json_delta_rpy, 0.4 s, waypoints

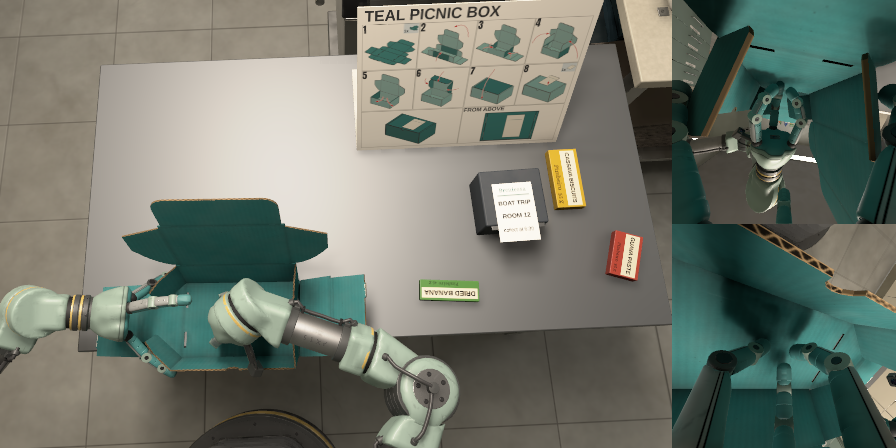R 495 -56 29, 1 29 -96, 19 94 29, 23, tips 0 -27 151, 14 8 147, -13 8 146. L 508 18 86, -4 -93 -37, 77 20 -60, 142, tips 0 103 131, 92 -50 133, -85 -49 137. Base. Camera 419 -253 1016, 25 -1 -97, -5 -100 0

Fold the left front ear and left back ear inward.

{"right": {"position": {"x": -0.2, "y": -2.2, "z": 4.2}, "rotation": {"roll": 0.0, "pitch": 0.0, "yaw": 0.4}, "grip": 0.12, "thumb": {"thumb_x": 0.0, "thumb_y": 9.3, "thumb_z": -3.2}, "index": {"index_x": 0.4, "index_y": 0.4, "index_z": -0.7}, "middle": {"middle_x": -0.3, "middle_y": 0.3, "middle_z": 0.1}}, "left": {"position": {"x": -0.4, "y": -0.1, "z": 0.3}, "rotation": {"roll": 0.0, "pitch": 0.0, "yaw": 0.1}, "thumb": {"thumb_x": 0.0, "thumb_y": -6.7, "thumb_z": 5.6}, "index": {"index_x": -9.0, "index_y": 2.7, "index_z": 5.2}, "middle": {"middle_x": 6.0, "middle_y": 3.5, "middle_z": 3.4}}, "base": {"forward": -0.1, "left": 0.0, "turn_left": 0.0}}
